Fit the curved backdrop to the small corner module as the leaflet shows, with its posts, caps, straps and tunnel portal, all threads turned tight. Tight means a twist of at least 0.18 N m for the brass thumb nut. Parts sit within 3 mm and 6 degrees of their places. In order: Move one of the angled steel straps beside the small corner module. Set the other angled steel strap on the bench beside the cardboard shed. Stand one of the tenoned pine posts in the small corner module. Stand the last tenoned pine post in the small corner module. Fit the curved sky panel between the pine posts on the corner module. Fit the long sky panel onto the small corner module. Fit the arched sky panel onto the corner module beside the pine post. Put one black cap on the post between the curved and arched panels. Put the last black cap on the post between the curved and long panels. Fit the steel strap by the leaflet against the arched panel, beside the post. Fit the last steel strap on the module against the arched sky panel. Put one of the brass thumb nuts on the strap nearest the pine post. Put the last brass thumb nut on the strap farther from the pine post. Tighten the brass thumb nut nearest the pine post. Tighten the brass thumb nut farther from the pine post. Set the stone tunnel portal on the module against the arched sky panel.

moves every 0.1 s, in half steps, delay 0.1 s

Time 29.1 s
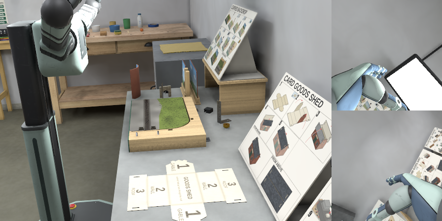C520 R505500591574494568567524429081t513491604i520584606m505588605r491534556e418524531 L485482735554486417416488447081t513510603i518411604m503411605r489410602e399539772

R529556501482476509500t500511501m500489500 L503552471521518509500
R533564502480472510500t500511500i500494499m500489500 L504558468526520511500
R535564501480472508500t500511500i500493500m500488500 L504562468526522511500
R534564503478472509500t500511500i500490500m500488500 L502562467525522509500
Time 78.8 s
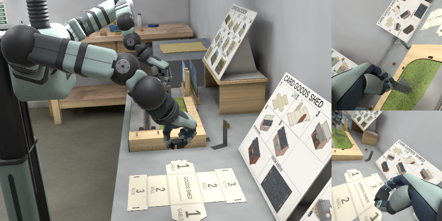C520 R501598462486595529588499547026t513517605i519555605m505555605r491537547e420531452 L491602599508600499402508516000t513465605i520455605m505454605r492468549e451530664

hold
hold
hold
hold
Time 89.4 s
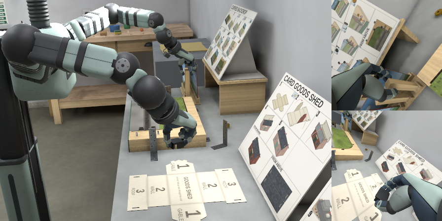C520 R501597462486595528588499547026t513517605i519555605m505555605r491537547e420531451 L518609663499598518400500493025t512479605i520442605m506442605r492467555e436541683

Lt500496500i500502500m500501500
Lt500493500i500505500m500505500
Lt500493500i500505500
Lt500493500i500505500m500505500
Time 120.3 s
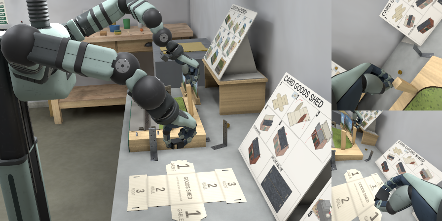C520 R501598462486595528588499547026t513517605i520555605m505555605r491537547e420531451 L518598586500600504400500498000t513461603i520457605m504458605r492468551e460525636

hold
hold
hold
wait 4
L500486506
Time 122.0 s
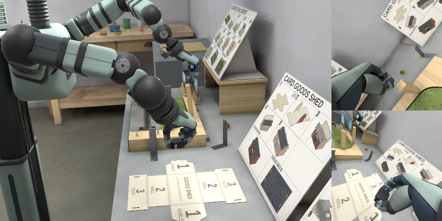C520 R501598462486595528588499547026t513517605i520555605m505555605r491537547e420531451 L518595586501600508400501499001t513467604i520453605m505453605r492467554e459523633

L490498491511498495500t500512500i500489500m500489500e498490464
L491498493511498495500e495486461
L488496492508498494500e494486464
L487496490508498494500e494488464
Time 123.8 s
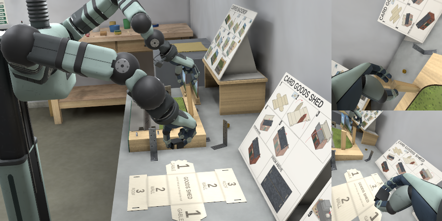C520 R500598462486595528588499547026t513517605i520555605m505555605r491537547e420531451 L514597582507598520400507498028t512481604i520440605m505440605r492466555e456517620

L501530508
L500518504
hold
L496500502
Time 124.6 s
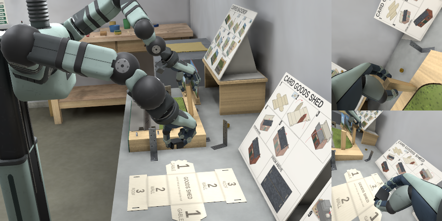C520 R501598462486595528588499547026t514517605i519555606m505555605r491537547e420531451 L515602583507598520400507498025t513480604i520441605m505442605r492466555e458519620

Lt500495500i500504500m500505500
Lt500496500i500504500m500505500
Lt500496500i500504500m500505500
Lt500496500i500504500m500505500
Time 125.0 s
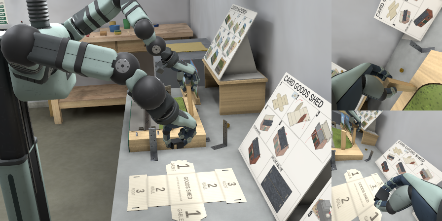C520 R501598462486595528588499547026t514517605i519555606m505555605r491537547e420531451 L515602583507598520400507498015t513475604i520447605m505448605r492466555e458519620

Lt500501500i500504500m500501500
Li500504500m500499500
Rt499509499 Lt500495499i499500500m500502499
Lt501489497i499501499m500505498r500500498
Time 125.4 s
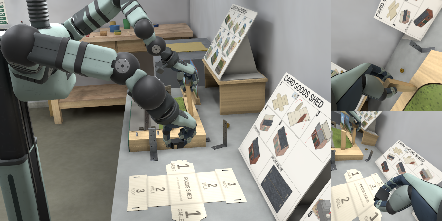C520 R501598462486595528588499547026t514517605i519555606m505555605r491537547e420531451 L515602583507598520400507498014t513476605i520449605m505448605r492466555e458519620

Lt501485496i499503499m500507498
Lt501488496i499505498r500500497
Lt501489497
Lm499507497r500500498
Lr500500498
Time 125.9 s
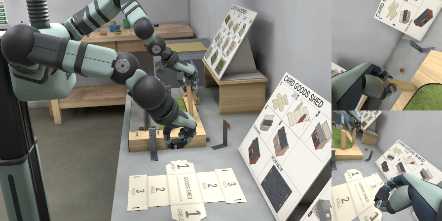C520 R501598462486595528588499547026t513517605i519555606m505555605r491537547e420531451 L515602583507598520400507498012t513473604i520449605m505449605r492466551e458519620

hold
Lr500501499
Lr500502499
hold
Lr500501499
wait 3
Rt501510498i500496499
hold
hold
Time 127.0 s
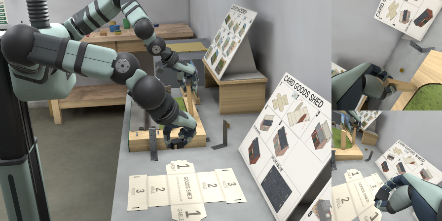C520 R501598462486595528588499547026t513517605i520555606m505555606r491537547e420531451 L515602583507598520400507498012t513473604i520449605m505449605r492468550e458519620

L500498504498498501500
L502498506495498504500
L503498507495500504500
L504498509495500504500
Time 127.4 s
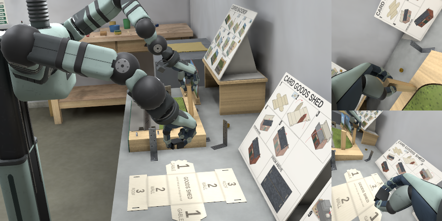C520 R501598462486595528588499547026t513517605i520555606m505555606r491537547e420531451 L516602584504598517400505498012t513473604i520449605m505449605r492468550e458520622

L501498508495498504500
L501498508495498504500
L503496507495500504500
L503498507495500504500
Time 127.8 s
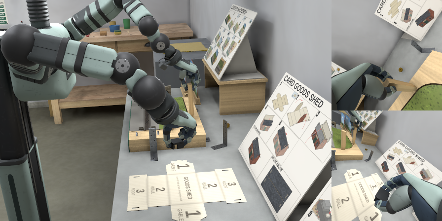C520 R501598462486595528588499547026t513517605i520555606m505555606r491537547e420531451 L517602585501599514400501497012t513473604i520449605m505450605r492468550e458520625

L502498506
L500498506496498502500
hold
L500498504498500501500
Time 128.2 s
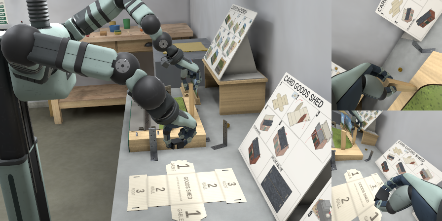C520 R501598462486595528588499547026t513517605i520555606m505555606r491537547e420531451 L517602586499599512400500496012t513473604i520449605m505450605r492468550e458520626

hold
hold
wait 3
Rt502509498 L496504502
L496508502
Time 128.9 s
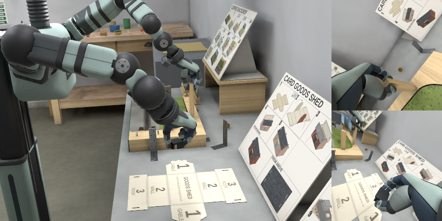C520 R501598462486595528588499547026t513517605i520555606m505555606r491537547e420531451 L518602586499599511400499496012t513473604i520449605m505450605r492468550e459520627

L497512503
L499512503
L499510503
L496508502
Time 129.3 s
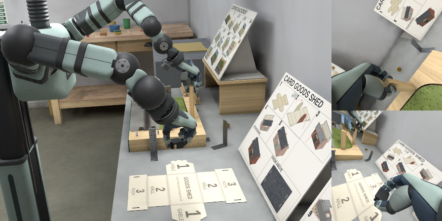C520 R501598462486595528588499547026t514517604i520555606m505555606r491537547e420531451 L518605586499599511400499496012t513473604i520449605m505450605r492468550e459522626

L496506502
hold
L497500503
hold
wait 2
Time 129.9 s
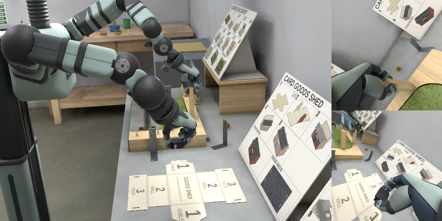C520 R501598462486595528588499547026t514517604i520555606m505555606r491537547e420531451 L517606586499599511400499496012t513473604i520449605m505450605r492468550e460522626

hold
L498502501
L498506501
L497504503
Rt499509498
hold
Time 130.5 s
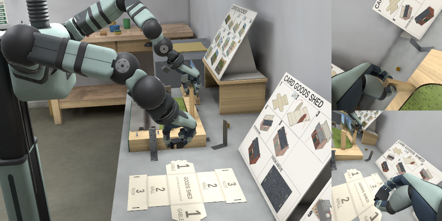C520 R500598462486595528588499547026t514517604i520555606m505555606r491537547e420531451 L517606586499599511400499496012t513473604i519449605m505450605r492468550e460523626

hold
Lt501494499i500502500m500503499
Lt499500500i500500501m500501500
Lt500501500i500499500m500499500
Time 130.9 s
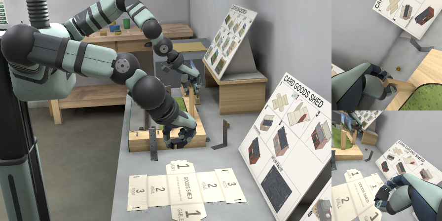C520 R501598462486595528588499547026t513517604i520555606m505555606r491537547e420531451 L518606586499599511400499496013t513474605i520448605m505449605r492468550e460523626

hold
Lt500501499i500499499m500499499
Lt500501500i500498500m500498500
Lt500505500i500495500m500494500
Lt500506500i500493500m500492500r500499503
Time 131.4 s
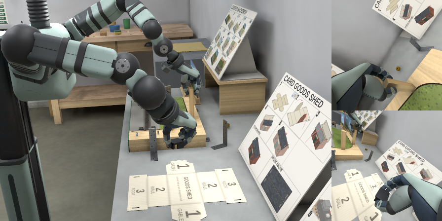C520 R501598462486595528588499547026t513517604i520555606m505555606r491537547e420531451 L518607586499599511400499496016t512476604i520447605m505447605r492468550e460523626

Rt501509499 Lr500499504
hold
Lr500499503
Lr500499502
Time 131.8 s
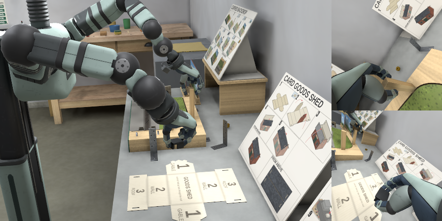C520 R501598462486595528588499547026t513517605i520555606m505555606r491537547e420531451 L517607586499599511400499496029t512481604i520440605m505440605r492467553e460523626

Lr500499502
hold
L498492501
L496482502
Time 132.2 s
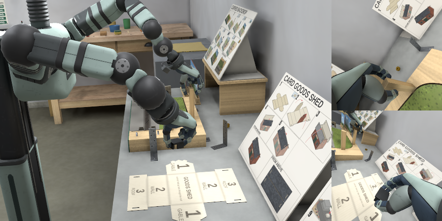C520 R501598462486595528588499547026t513517605i520555606m505555606r491537547e420531451 L518606586499599511400499496029t512482604i520440605m505440605r492466555e460522626

L496476502
L497472503
L497476503
hold
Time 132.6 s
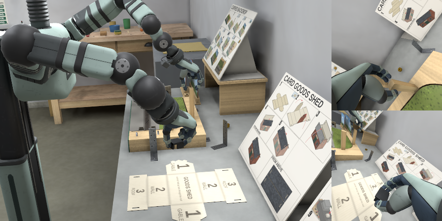C520 R501598462486595528588499547026t513517605i520555606m505555606r491537547e420531451 L517601586499599511400500496029t512482604i520440605m505440605r492466555e458519627

hold
hold
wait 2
R496498506 L495496504i500499500
R501498528 L490486517t500496500i500502500m500504500
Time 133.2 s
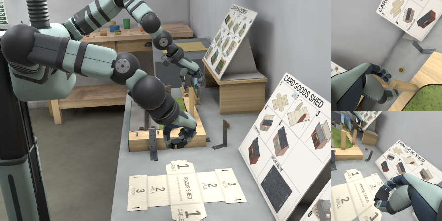C520 R501598462486595528588499547026t513517605i520555606m505555606r491537547e420531451 L517601586499599511400499496029t512482604i520440605m505440605r492466555e458519627

R507498553 L483476533498502501500t500495500i500503500
R514496581 L470482560498504501500m500504500
R517496599 L458494582497504499500t501500500i500501500m500500501
R517498605 L454498593497506499500t501497499i500501500m500502499r500500499
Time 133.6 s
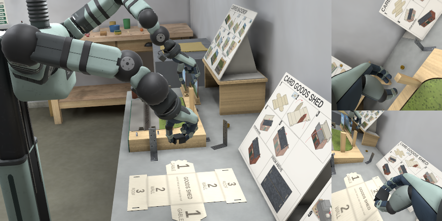C520 R503597475486595528588499547026t513517605i520555606m505555606r491537547e422530453 L513597595499599511400499498022t512477604i520443605m505444605r492466555e453515640

R517498605 L453498595498506501500t501500500i500500501m500501500r499500500e462502602
R518498603t502510498i499495498m500496498 L453500591498506501500i500499500r500500501
R521500604t502509498 L454500593498506501500t500497500i500501500m500502500r500500499
R519498605 L454498593498506501500t499500500m500499500r501500500
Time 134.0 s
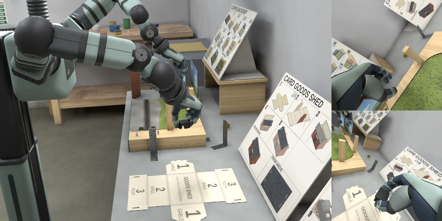C520 R508597498486595528588500547026t514517605i520555605m505555605r491537547e430527458 L502598615500600509400499503021t513477604i520442605m505445605r491466556e442516663

R517498605t500509498 L454500593497506499500t500498500m500501500
R519498605502500499500i499496499m500497499 L452500593497506499500t500501500i500501500m500499500r500500501
R518498603 L452500593498504501500
R518498603 L452500593496504502500
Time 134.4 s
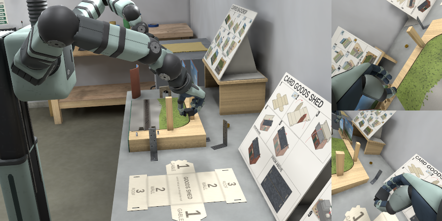C520 R513597520486595528589500547026t514517604i519555605m506555605r491537547e442523467 L492597635501600507400500507019t513476604i520444605m505445605r492466555e424524684

R517498595 L452500593498506501500e403582574
R513498575e542500543 L454500593498506501500e408596560
R509500555 L454498593498506501500
R504500526 L452498589498506501500
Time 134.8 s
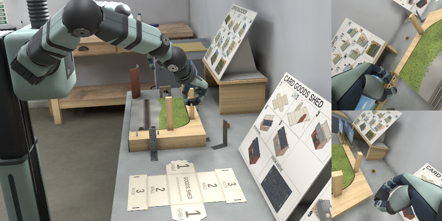C520 R517597539486595528589500546026t514517604i519555605m506555605r491537547e451521477 L482598656501600504401500512019t513476604i520444605m505444605r492466556e402545697

R500498506 L453500584498506501500
L451500587498506501500e440582501
L452500589499506503500e444552495
L451500591499504503500e452528494
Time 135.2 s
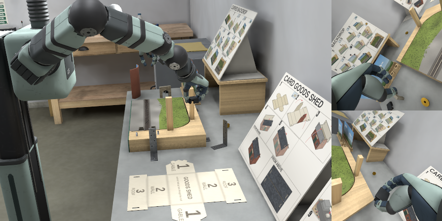C520 R517597542486595528589499546026t514517604i519555605m506555605r491537547e451521478 L472598675501600502401500516020t513476604i520444605m505444605r492466556e388564698

L454498588498506501500e454514493
R497498497 L455500585500506500500e461500494
L460500577500504500500e470494495
L471512555500504500500e477490497
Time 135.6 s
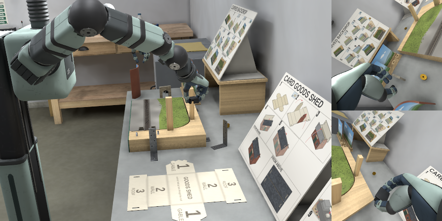C520 R517597542486595528589499546026t514517604i519555605m506555605r491537547e451521478 L462598695500600500402500520020t513476604i520444605m505444605r492466556e379566696

L482524531e482488499
L492518512
hold
hold
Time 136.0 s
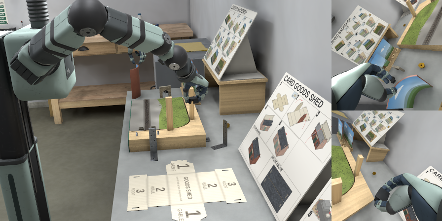C520 R517597542486595528589499546026t514517604i519555605m506555605r491537547e451521478 L459602702500600500402500522020t513476604i520444605m505444605r492466556e375565696

Rt499509499i500496500
hold
hold
R498498496 L498498496
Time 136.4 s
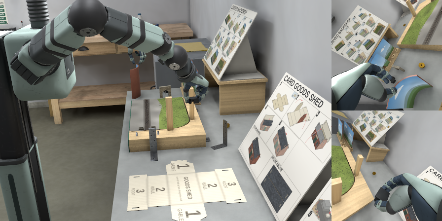C520 R517597542486595528589499546026t513517605i519556606m506556605r491537547e451521478 L459602702500600501402500522020t513476604i520444605m505444605r492466556e376565696

R500498494 L500496494
hold
hold
hold
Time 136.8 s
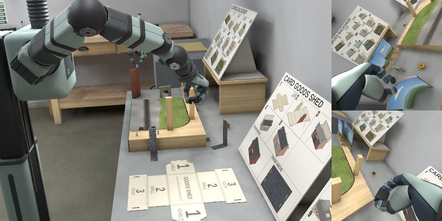C520 R517597541486595528589499546026t512517605i519556606m506556605r491537547e451521478 L459602701500600501402500522020t513476604i520444605m505444605r492466556e376565696

L498520496499500503500
L498540494e491492499
L498542494
L497536497
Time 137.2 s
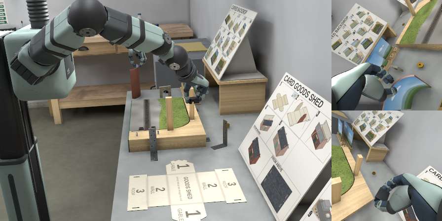C520 R517597541486595528589499546026t512517605i519556606m506556605r491537547e451521478 L459607701499600500402499522020t513476604i520444605m505444605r492466556e374564695

L497520499
hold
R498500496
Rt502509498i500495498 L498498496
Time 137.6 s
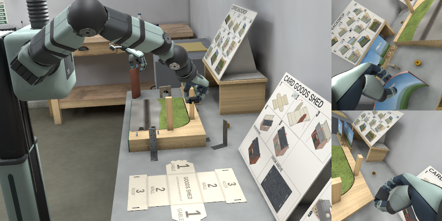C520 R517597541486595528589499546026t512517605i519556606m506556605r491537547e451521478 L459611701499600500402499522020t513476604i520444605m505444605r492466556e373565695

Lm500501500
Lt500496500i500504500m500505500
hold
Li500504500m500505500
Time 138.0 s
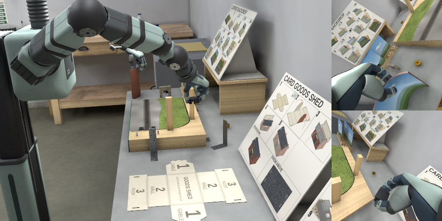C520 R517597541486595528589499546026t514517604i520555605m506556605r491537547e451521478 L459611700499600500402499522014t513474604i520447605m505448605r492466556e373565695

Lt500497500i500504500m500505500
Lt500497500i500504500m500505500
Li500504500m500505500
Lt500497500i500504500m500505500
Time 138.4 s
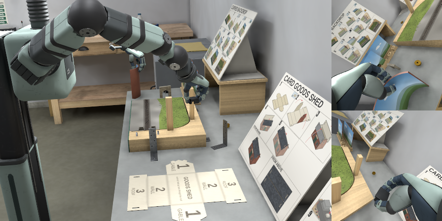C520 R517597541486595528589499546026t514517604i520555605m506556605r491537547e451521478 L459611700499600500402499521006t513471604i520451605m505453605r492466556e373565695

Lt499497500i500504500m500505500
Lt499497500i500505500
Lt500501500i500505500m500501500
Lt500498499i500500499m500502498
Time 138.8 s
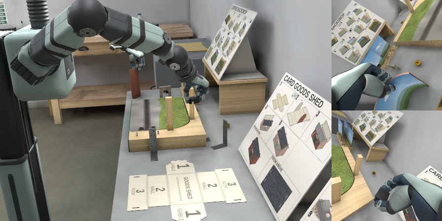C520 R517597541486595528589499546026t514517604i520555605m506556605r491537547e451521478 L459611700499600500402499522001t512470605i520456606m506456606r492466556e373565695

Lt501493498i499501499m499504498r500500498
Lt501488496i499502498m499505497
Lr500500497
Li499505498m500505498
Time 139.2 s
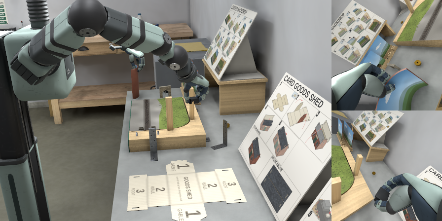C520 R517597541486595528589499546026t514517604i520555605m506556605r491537547e451521478 L459611700499600500402499522000t513468604i519455605m505457605r492466554e373565695

Lr500500498
Lr500500498
Lr500500498
Lr500501499
Lm499505497r500502499
